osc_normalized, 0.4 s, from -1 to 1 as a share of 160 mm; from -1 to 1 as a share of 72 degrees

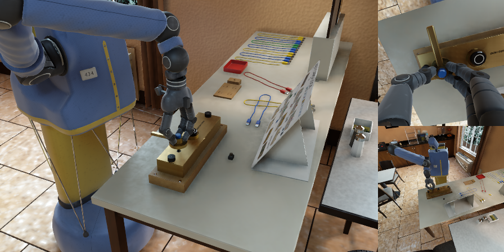R 667 -79 146, 0 -1 -100, 0 100 -1, 18, tips 0 -21 177, 15 20 178, -15 19 178. Base. Camera 1394 -814 816, -58 63 -52, 74 67 -1

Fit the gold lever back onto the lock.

[0.004, 0.006, -0.016, 0.000, 0.000, -0.014, 0.96, 0.000, 0.000, 0.000, 0.000, 0.000, 0.000, 0.000, 0.000, 0.000, 0.000, 0.000, 0.000]
